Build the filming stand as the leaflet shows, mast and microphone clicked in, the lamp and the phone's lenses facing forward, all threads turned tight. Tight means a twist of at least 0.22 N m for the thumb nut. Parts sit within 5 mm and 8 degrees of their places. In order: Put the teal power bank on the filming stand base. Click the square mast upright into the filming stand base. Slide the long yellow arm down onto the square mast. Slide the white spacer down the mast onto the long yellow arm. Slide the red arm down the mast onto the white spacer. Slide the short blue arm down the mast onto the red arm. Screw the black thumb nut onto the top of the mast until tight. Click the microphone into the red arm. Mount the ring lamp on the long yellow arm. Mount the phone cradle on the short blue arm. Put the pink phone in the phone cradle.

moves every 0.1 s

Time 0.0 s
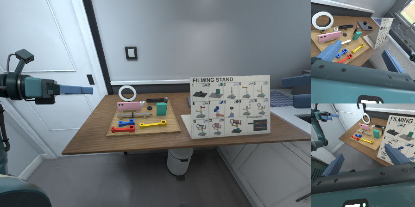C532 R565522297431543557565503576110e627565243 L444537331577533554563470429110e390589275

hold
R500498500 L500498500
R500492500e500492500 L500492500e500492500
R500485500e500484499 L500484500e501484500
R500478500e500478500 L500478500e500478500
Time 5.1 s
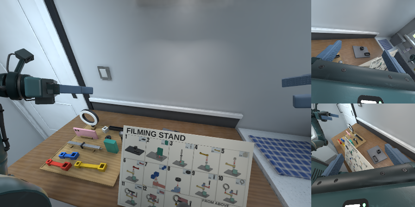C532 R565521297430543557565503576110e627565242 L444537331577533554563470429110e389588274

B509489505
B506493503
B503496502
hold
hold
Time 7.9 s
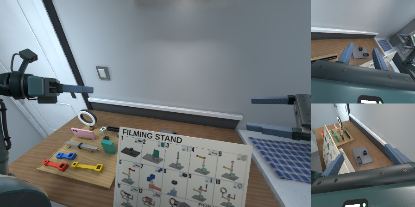C532 R570546312433538563560479577110e618587236 L446537331578534552562467429051e390588276

L514501502494502500500e500493509
L516502502492502500500e499492509
L518503502491502499500e500492510
L519504502490502499500e500491511
L521505501489502500500e500489512
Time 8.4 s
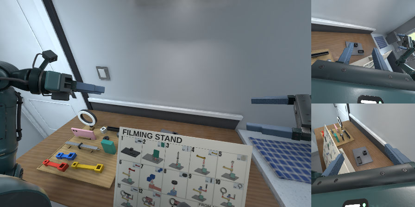C532 R570546312433538563560479577110e618587236 L455538332580541543559456433051e390583281

L522506501488501501500e499487512
L522508501486500502500e498485512
L521510501485499502500
L521512500485498503500
L520513500484497504500e498483511
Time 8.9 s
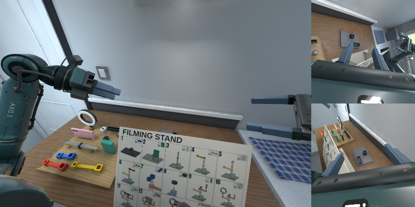C532 R570546312433538563560479577110e618587236 L467543333578554532562442447051e390575288

L518515500483496504500e498481510
L515518501483494505500e497481508
L512520501483492506500e497480507
L509521501482490507500e496479506
L505522502482489507500e495479504
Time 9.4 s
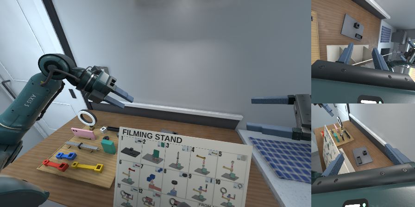C532 R570546312433538563560479577110e618587236 L474553333568570521573436476051e388564293

L501524503483487507500e495480502
L497525503483485508500e496481502
L494525503484484508500e495481500
L491526503484483508500e494481498
L487526503485482508500e496482498
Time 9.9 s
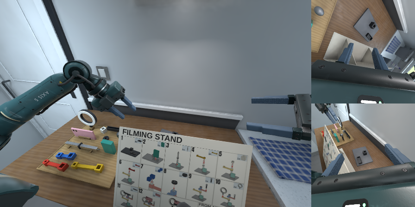C532 R570546312433538563560479577110e618587236 L472567335552585513583447518051e386553293

L484525503486480508500e496484497
L481525503486479508500e494485495
L479524502487480507500e494486494
L478522502488480507500e494487494
L478521501489480507500e494488494
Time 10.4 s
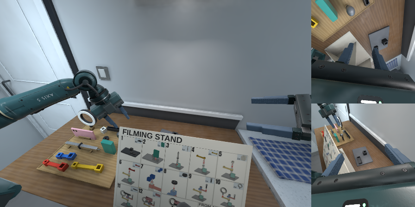C532 R570546312433538563560479577110e618587236 L462580336535593507574468559051e383546290

L477520500490480506500e495491494
L477519499491481506500e494493493
Re500499498 L478518499492482505500e495492493
Re499503502 L480516498492483505500e496493493
L481514498493484504500e496496493
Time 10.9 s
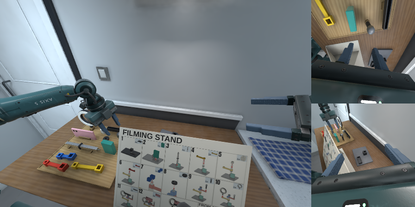C532 R570547312433538563560479577110e618588236 L450590336523597501550487586051e380541287

L482513498494485504500e497496494
L484511497495487503500e497496494
L486510497496489503500e497498495
L489508497496491502500e498499496
L491507498497493502500e498497496
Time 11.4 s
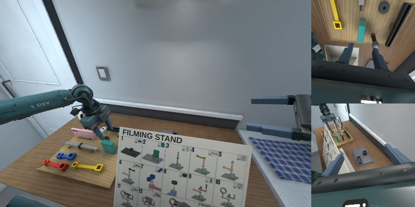C532 R570546312433538563560479577110e618588237 L442596334518598497529498596051e378540284

L493505499498495501500
L496502499499497501500
L498501499
hold
hold
hold
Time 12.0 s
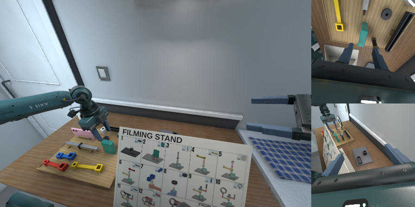C532 R570546312433538563560479577110e618587237 L440597334517598496524500597051e378539283

L501505500500500500489
L501512499
L500519498499499501500
L500524497
L500527498
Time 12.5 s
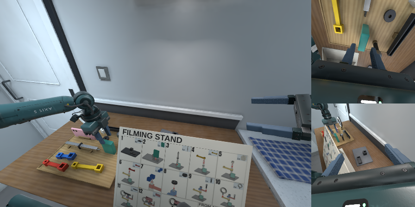C532 R570546312433538563560479577110e618587237 L440605333516599495523501597040e378541283

L500527499
L500521500
L500514500
L500506500
hold
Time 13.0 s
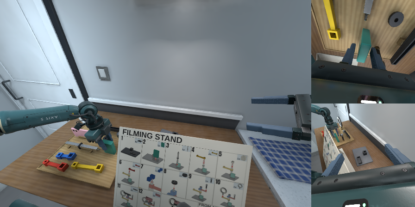C532 R570546312433538563560479577110e618587237 L440614333516599495523501597040e379543285

hold
L500500500500500500460
hold
hold
hold
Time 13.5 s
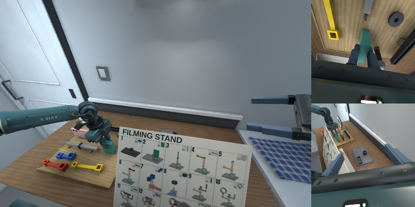C532 R570546312433538563560479577110e618587237 L440614333516599495523501597022e379543284

hold
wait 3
L500493500
L500484500
L500471501
L501462500
